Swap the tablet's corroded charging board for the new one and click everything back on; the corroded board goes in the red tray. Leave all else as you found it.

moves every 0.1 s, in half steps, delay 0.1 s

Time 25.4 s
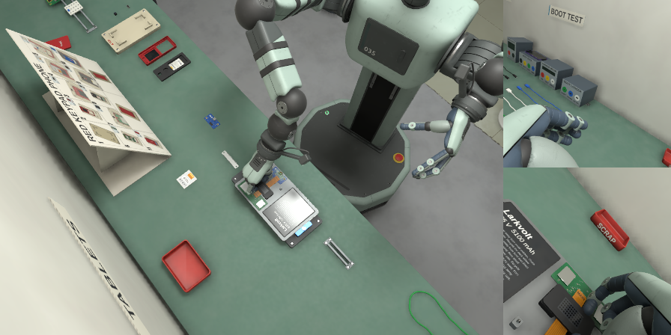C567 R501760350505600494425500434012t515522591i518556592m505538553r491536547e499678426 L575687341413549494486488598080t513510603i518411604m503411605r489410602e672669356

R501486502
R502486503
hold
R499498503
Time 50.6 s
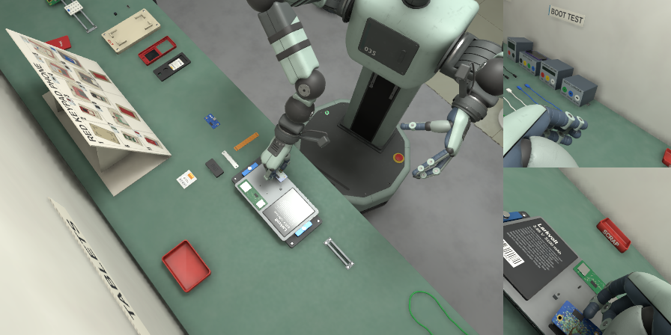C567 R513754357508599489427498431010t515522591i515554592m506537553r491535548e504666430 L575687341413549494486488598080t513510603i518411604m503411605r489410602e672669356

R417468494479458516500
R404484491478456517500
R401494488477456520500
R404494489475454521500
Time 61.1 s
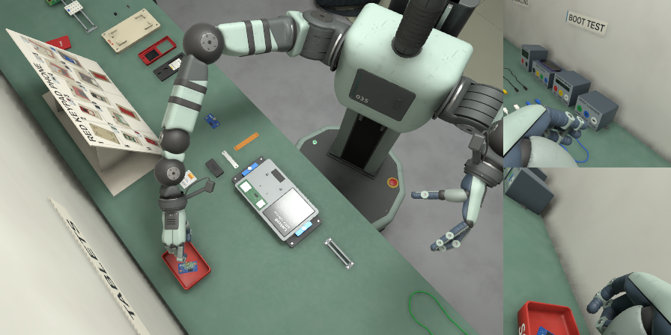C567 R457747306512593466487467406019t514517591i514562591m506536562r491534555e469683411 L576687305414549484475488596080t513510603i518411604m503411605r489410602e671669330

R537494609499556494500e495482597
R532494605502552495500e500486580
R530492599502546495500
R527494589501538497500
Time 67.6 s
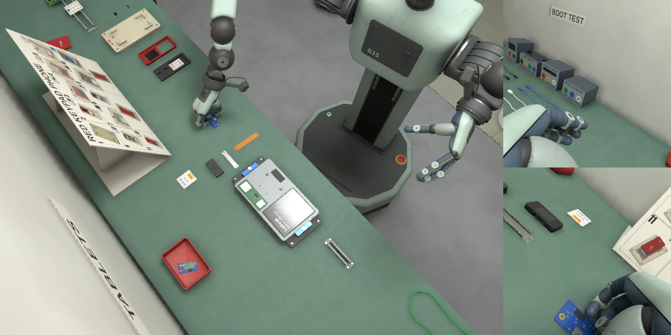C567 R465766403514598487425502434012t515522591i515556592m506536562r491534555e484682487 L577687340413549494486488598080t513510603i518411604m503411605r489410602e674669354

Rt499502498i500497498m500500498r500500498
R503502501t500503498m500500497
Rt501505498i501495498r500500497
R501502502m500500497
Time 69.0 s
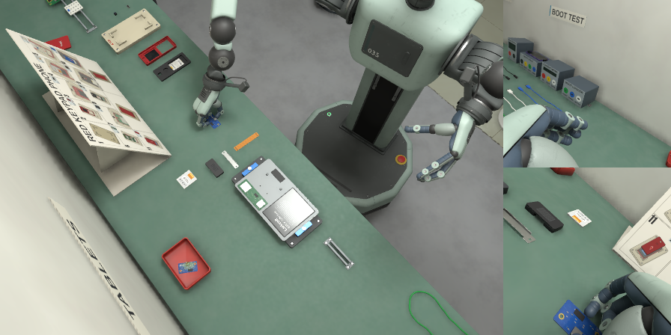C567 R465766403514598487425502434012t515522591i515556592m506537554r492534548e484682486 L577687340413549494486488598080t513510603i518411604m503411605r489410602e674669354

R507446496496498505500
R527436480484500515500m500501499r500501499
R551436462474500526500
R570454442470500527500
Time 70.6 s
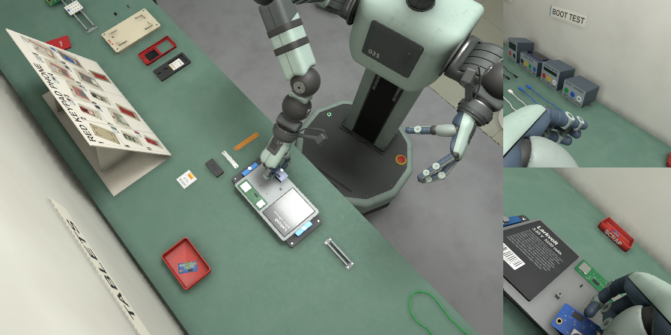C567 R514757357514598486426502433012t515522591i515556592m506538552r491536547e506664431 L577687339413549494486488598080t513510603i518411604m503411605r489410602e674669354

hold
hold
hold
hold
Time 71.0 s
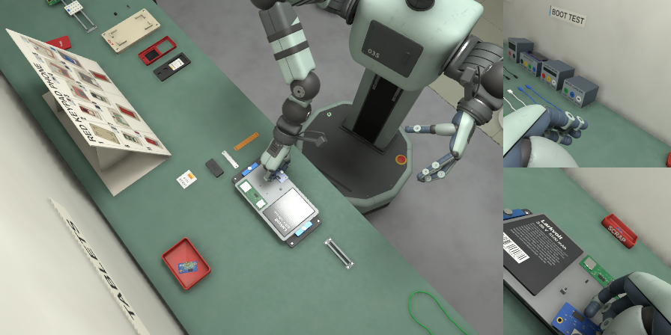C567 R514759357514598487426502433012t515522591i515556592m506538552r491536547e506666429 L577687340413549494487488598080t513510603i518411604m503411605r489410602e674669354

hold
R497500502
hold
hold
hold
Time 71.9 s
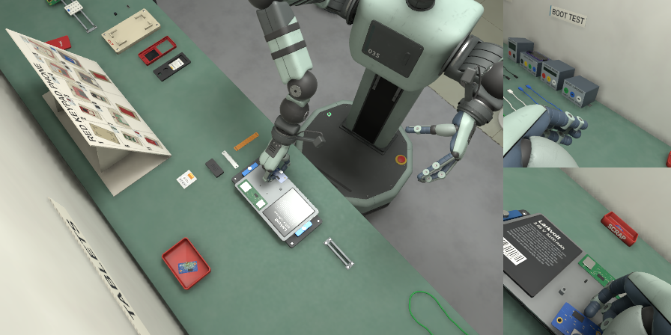C567 R513759357518597485424504435012t515522591i515556592m506538552r491536547e504667430 L577687339413549494487488598080t513510603i518411604m503411605r489410602e674669354

R499506503499502498500
R501508502
R501506502
R499498503
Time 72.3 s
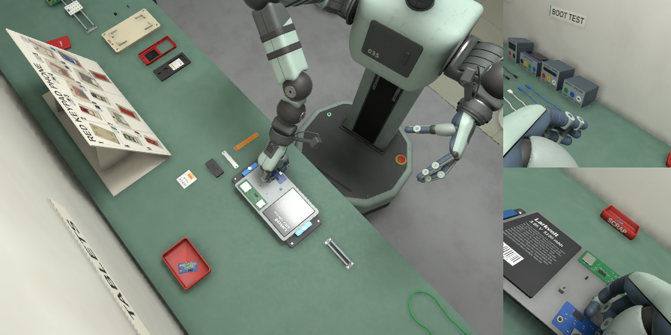C567 R513760357522596484423507436012t515522591i515556592m506538552r491536547e503668430 L577687340413549494486488598080t513510603i518411604m503411605r489410602e674669354

hold
hold
hold
hold
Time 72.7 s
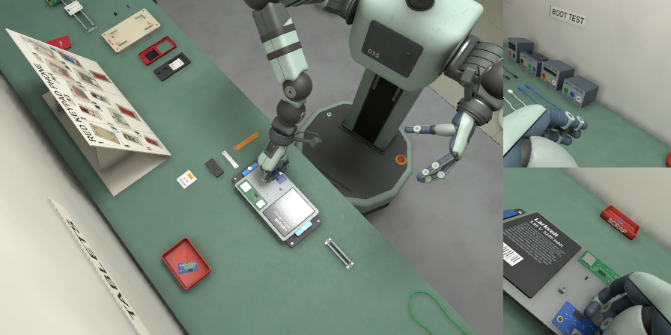C567 R513760357522596484423507436012t515522591i515556592m506538552r491536547e503668431 L577687339413549494486488598080t513510603i518411604m503411605r489410602e674669354

hold
Rr500501500
Rt500502499i500497499
Rt500499500i500501500r500499500
Rr500499500
hold
Rt500497500i500503500m500499502r500499502
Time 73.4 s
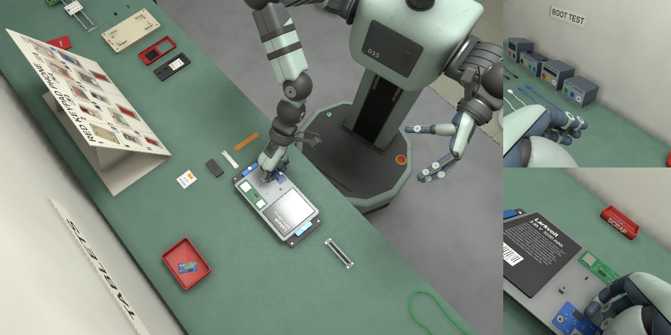C567 R513760357522596484423507436013t515521591i515556592m506538552r492535547e503668431 L577687340413549494487488598080t513510603i518411604m503411605r489410602e674669354

Rt499497500i499504500m500499505r500499504
Rm500500506r500498505
Rm500500505r500499505
Rm500500505r500500505
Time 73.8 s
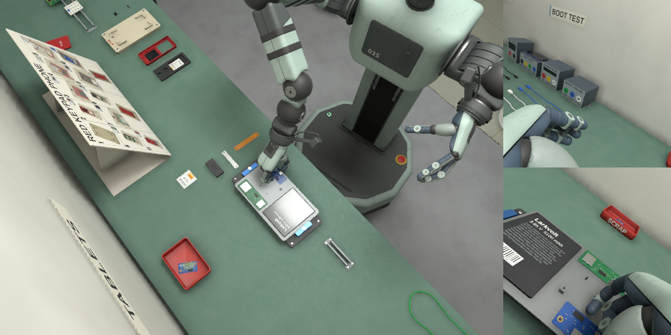C567 R513760357522596484423507436017t514518591i514560592m506537556r492534550e503668431 L577687340413549494487488598080t513510603i518411604m503411605r489410602e674669354

hold
R499486503500496500500m500499503
R499470506498490501500r500500501
R495462510493478504500
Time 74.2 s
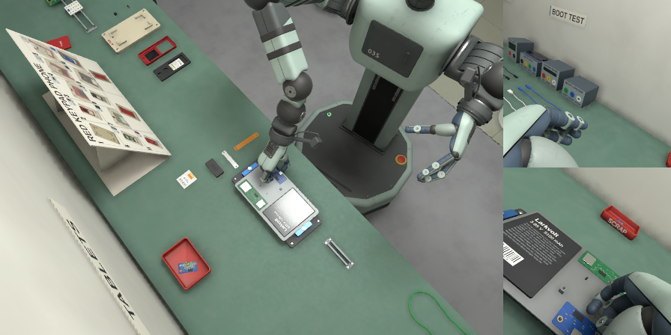C567 R513760357522596484423507436018t514518591i514560592m506537561r492534555e502667431 L577687339413549494486488598080t513510603i518411604m503411605r489410602e674669354

R490466518487464509500
R484474527483454514500
R480482535483450518500
R475488538484448520500
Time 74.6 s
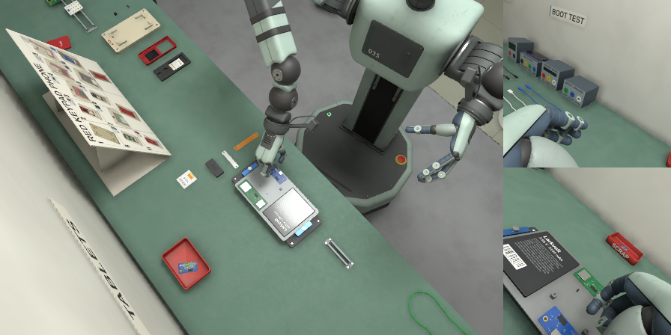C567 R511753360520596481441496419018t514518591i514560592m506536562r492534555e496665443 L577687340413549494487488598080t513510603i518411604m503411605r489410602e674669354

R471492543485448522500
R467494548491446523500
R466496551496446524500
R465500549501444521500
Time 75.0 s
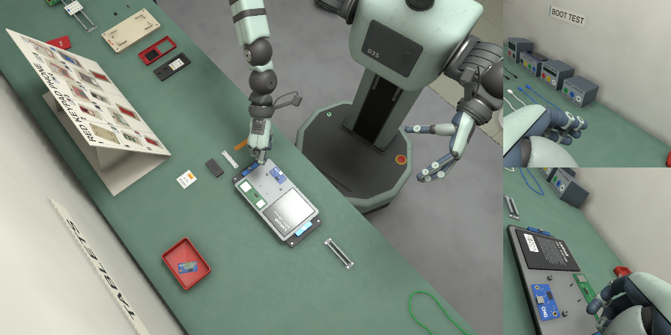C567 R504751369512597478478481404018t514518591i514560592m506536562r492534555e488671462 L577687340413549494487488598080t513510603i518411604m503411605r489410602e674669354

R467504545508444516500
R469508540513444513500e497506517
R473512535517444511500e500500493
R475516531519446507500e501498473
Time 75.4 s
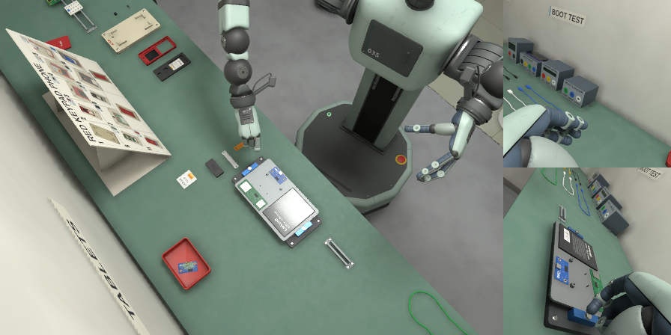C567 R497751377508599485515484402018t514518591i514560592m506536562r492534555e486673471 L577687340413549494487488598080t513510603i518411604m503411605r489410602e674669354

R481520526518448502500
R487524520516452499500
R492530513512458500500
R495534508507470500500
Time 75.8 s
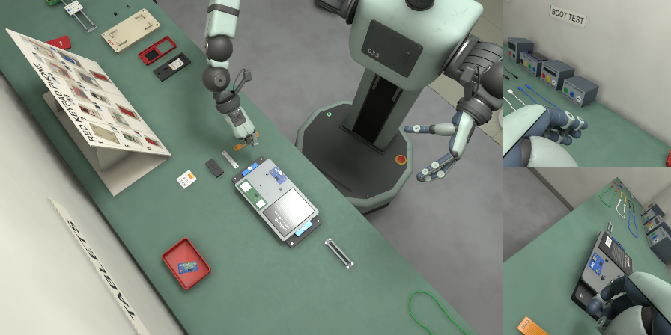C567 R492756384507600502555498417018t514518591i514560592m506536562r492534555e486673464 L577687340413549494486488598080t513510603i518411604m503411605r489410602e674669354

R501536504503484501500
R502526503
R501512502
R501502502500500500500
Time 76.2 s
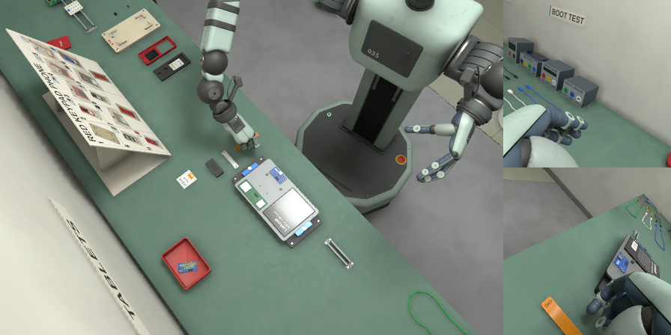C567 R491763385506600507567501426018t514518591i514560592m506536562r492534555e486676457 L577687340413549494486488598080t513510603i518411604m503411605r489410602e674669354

hold
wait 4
R503498501
hold
hold
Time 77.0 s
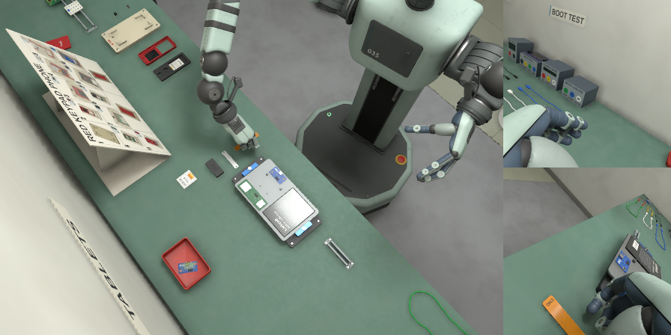C567 R491763385506600507567501426018t514518591i514560592m506536562r492534555e486676457 L577687340413549494486488598080t513510603i518411604m503411605r489410602e674669354

Rt500501500
R499500503500502500500t501504500i501496500
R498500504501508502500t500502499i500499499
R499502503501508502500t500504499i500496499m500500499r500500499
R501506502t500502500i500498500m499500500r500500501
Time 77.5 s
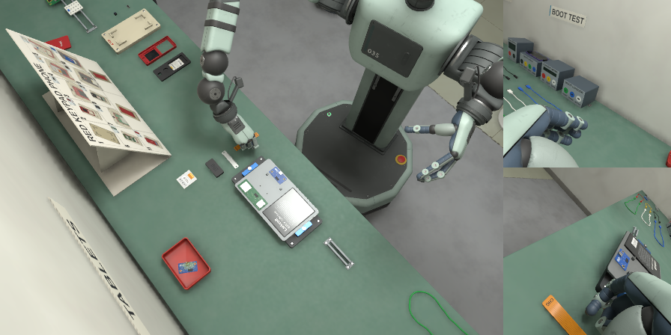C567 R491763385506600507565501424014t514520590i514558591m506536562r492534555e485676457 L577687340413549494486488598080t513510603i518411604m503411605r489410602e674669354

R501510502t500499500i500499500r500500501
R501510502t500501500i500498500m500500499r500500499
R501510502t500499500i500499500m500500501r500500499
R501510502r500500499
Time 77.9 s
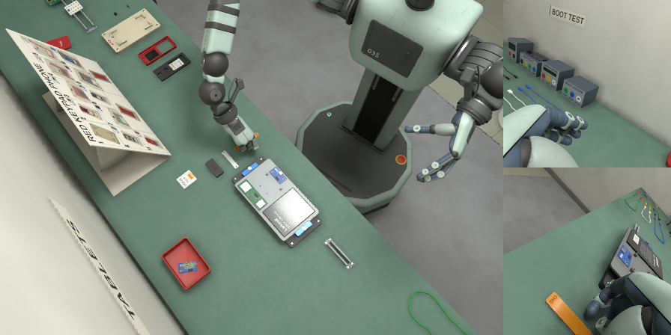C567 R491765385506600507564501423012t514521590i514556591m505536562r492534555e485677457 L577687340413549494486488598080t513510603i518411604m503411605r489410602e674669354

Rt500502499i500497499m500501500
R501498502t501505499i501496499m500500497r500500498
hold
Rt500504499i500496499m500500497r500500498
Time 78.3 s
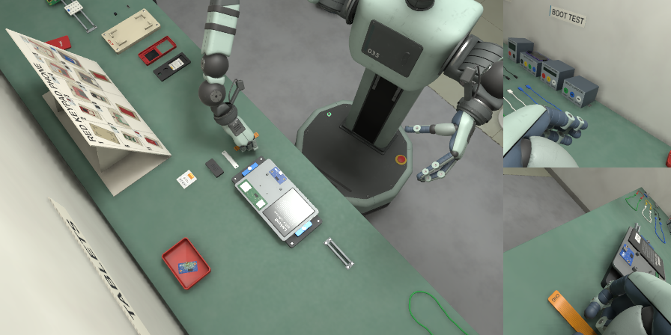C567 R491766385506600507564501423008t514524590i515553590m505536561r492534554e485677457 L577687340413549494486488598080t513510603i518411604m503411605r489410602e674669354

Rt500503500m500500497r500500498
Rr500500498
Rt500502500m500500497r500500498
Rt500497501i499504502m500500502r500500502
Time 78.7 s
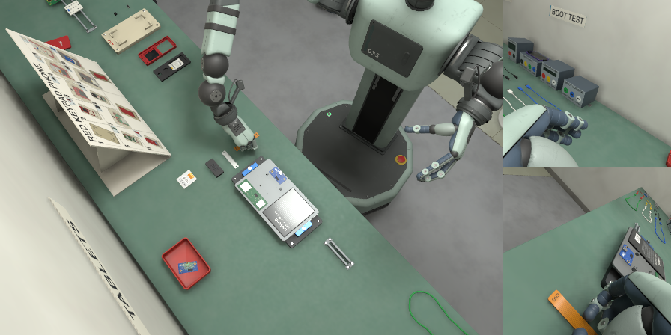C567 R491766385506600507564501423003t515528589i515551590m505536557r492534551e485677457 L577687340413549494486488598080t513510603i518411604m503411605r489410602e674669354

Rt500496501i499505502r500500504
Rt500499501i500501502m500500506
R501500502t500504501i501496501
Rt500504500r500500501
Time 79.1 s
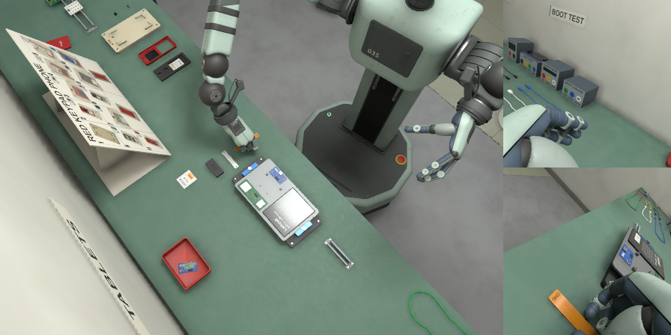C567 R491766385506600507564501423007t515525590i515554591m505536560r492534554e485677457 L577687340413549494486488598080t513510603i518411604m503411605r489410602e674669354

Rt500504500i500495500
Rt500499500i500499500
R499502503t500501498i500497498m500500499
Rt501503498i501496498m500500498r500500498
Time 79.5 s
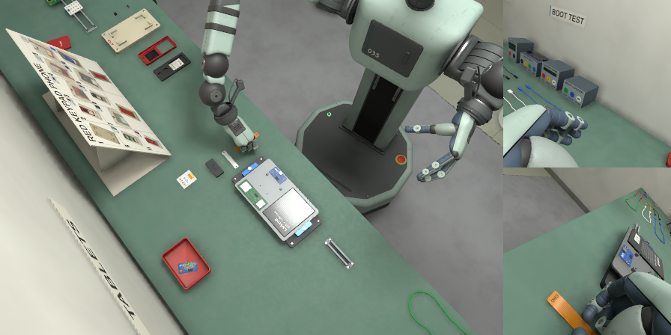C567 R491766385506600507564501423002t515528591i515550592m505536562r492534555e485677457 L577687340413549494486488598080t513510603i518411604m503411605r489410602e674669354

Rm500500497
Rm500500497r500500497
hold
Rm500500498r500500498
Rr500501498
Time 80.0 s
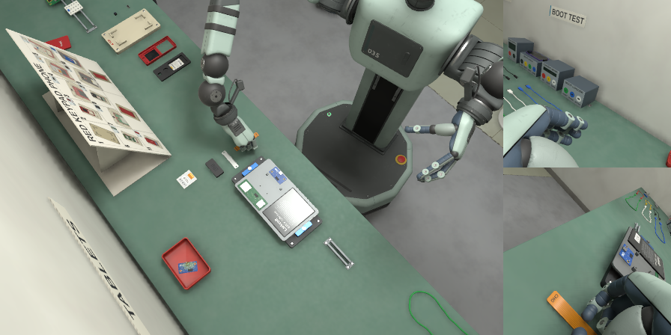C567 R491766385506600507564501423002t515528590i516550591m505536558r492534552e485677457 L577687340413549494486488598080t513510603i518411604m503411605r489410602e674669354

R501498504
R501492504
R501476502
R502458499498500501500t500505498i500496498m500501498r500500499
R507446493487500509500t500506498i500495498
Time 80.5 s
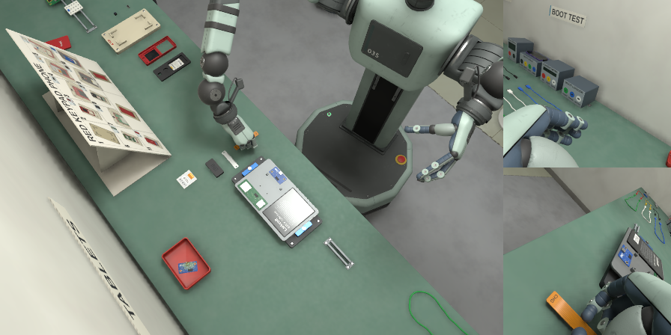C567 R491764385506600507564502423002t515528590i516549592m505536558r492535551e485676457 L577687340413549494486488598080t513510603i518411604m503411605r489410602e674669354

R515442483473500518500t500507497i501494497m500500498r500501498
R524448460464500521500i501493497m500500498
R530462437461500521500
R533478419476498511500
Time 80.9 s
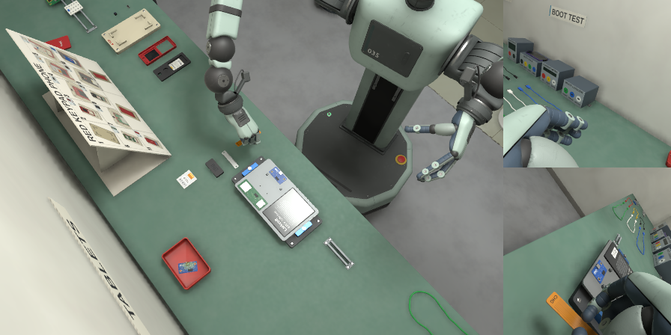C567 R493753380496599490564495423002t515528590i515549592m505537555r492535549e487670464 L577687340413549494487488598080t513510603i518411604m503411605r489410602e674669354

R535490408496498498500t501507496m500501498r500501498
R535500403514498488500
R531506408528498484500
R526512426532500484500
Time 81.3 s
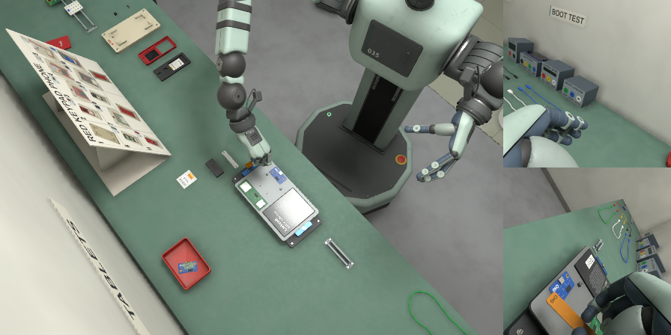C567 R501751361495599484565491425003t515528590i515549592m505538553r492536547e490671449 L577687340413549494486488598080t513510603i518411604m503411605r489410602e674669354

R522518445532500486500
R512526468522500490500
R506530487
R500522500
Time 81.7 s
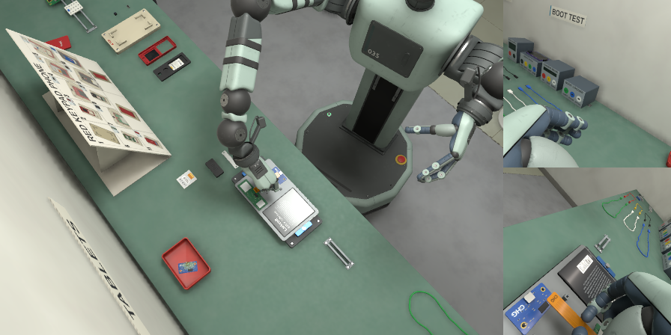C567 R506755349505600507565501424002t515529590i515549592m505538553r492537547e497679429 L577687339413549494486488598080t513510603i518411604m503411605r489410602e674669354

R501510504
hold
Rt500506498i502492495
Rt500504499i501494496
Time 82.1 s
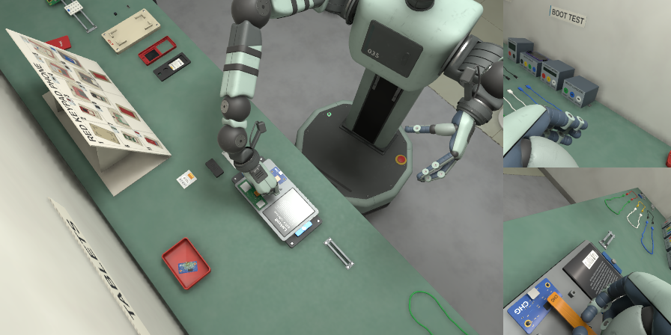C567 R506758348506600507565501424002t515529590i515549592m505538553r492537547e497681428 L577687340413549494487488598080t513510603i518411604m503411605r489410602e674669354

R497498502497500495500t500503499i501495497m500499502r500499502
R495498503492498488500
R496500505490496485500
R498500504490496485500m500500502r500499502
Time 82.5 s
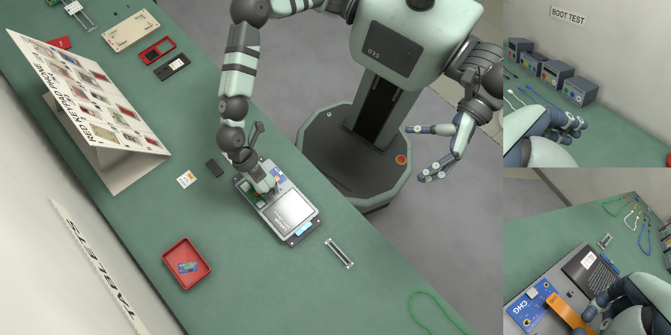C567 R506758348510599505565497424002t515528590i515549592m505537554r492536548e495682429 L577687339413549494487488598080t513510603i518411604m503411605r489410602e674669354

R499502503492498488500
R499506503
R501508502
R502508503
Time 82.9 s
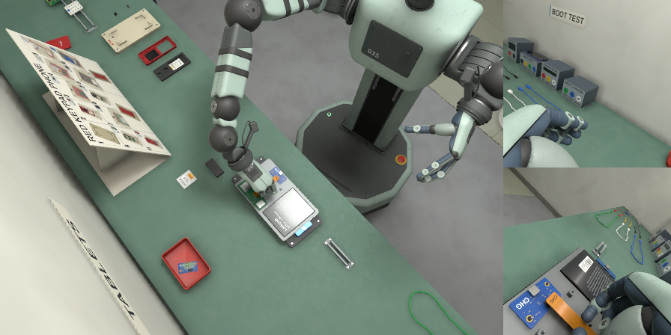C567 R506759348518598500566488426002t515528590i515549592m505537556r492535550e492686431 L577687340413549494486488598080t513510603i518411604m503411605r489410602e674669354

R499496503
hold
hold
hold
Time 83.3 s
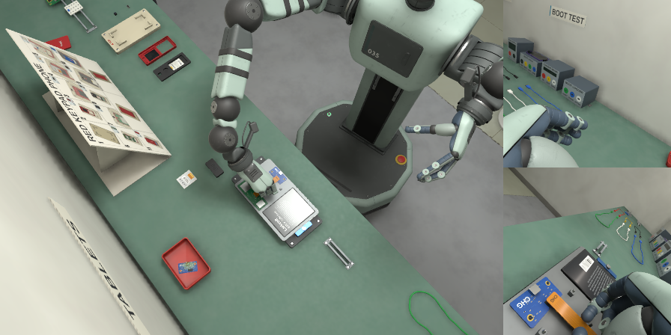C567 R506759348518598500566488426002t515528590i515549592m505537556r492535550e492687431 L577687340413549494486488598080t513510603i518411604m503411605r489410602e674669354

hold
hold
R499504503m500500501r500500501
R499508503t500503499
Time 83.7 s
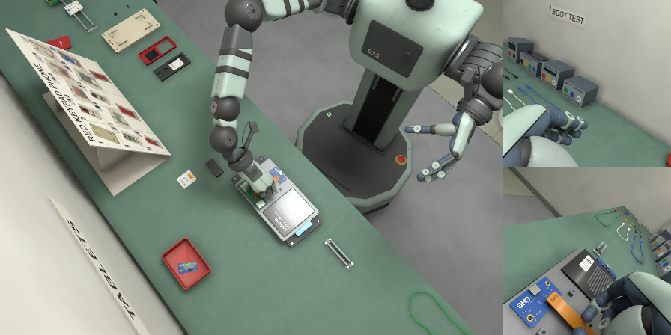C567 R506759348518598500566488426002t515528590i515549592m505537556r492535550e492687431 L577687340413549494486488598080t513510603i518411604m503411605r489410602e674669354

R499512503m500500502
R501516504
Rr500500501
hold
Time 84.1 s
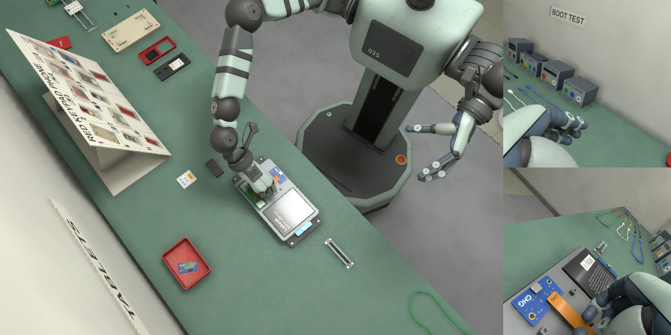C567 R506760348518598499566487426002t515528589i515550591m505537557r492535551e492687431 L577687340413549494487488598080t513510603i518411604m503411605r489410602e674669354

R499508503
R499502503
R499498503
R499494503
